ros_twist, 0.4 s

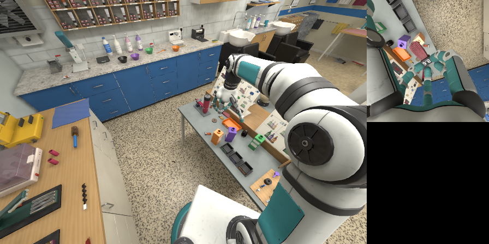R 541 225 431, 0 0 -100, 43 90 0, 93, tips 0 -119 127, 17 -3 143, 14 18 147, -14 18 146, -17 -3 143. Base. Head 25 50. Camera 14 211 905, 58 27 -77, 42 -91 0

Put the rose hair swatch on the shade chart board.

twist: {linear: {x: -0.007, y: 0.011, z: 0.001}, angular: {x: -0.01, y: -0.01, z: 0.00}}
gripper: {position: 0.094}
thumb: {thumb_x: 0.000, thumb_y: 0.000, thumb_z: 0.000}
index: {index_x: 0.000, index_y: 0.000, index_z: 0.000}
middle: {middle_x: 0.000, middle_y: 0.000, middle_z: 0.000}
ring: {ring_x: 0.000, ring_y: 0.000, ring_z: 0.000}
little: {little_x: 0.000, little_y: 0.000, little_z: 0.000}
cmd_vel: {linear: {x: -0.113, y: -0.113}, angular: {z: 0.002}}
head: {pan: 0.00, tilt: 0.00}
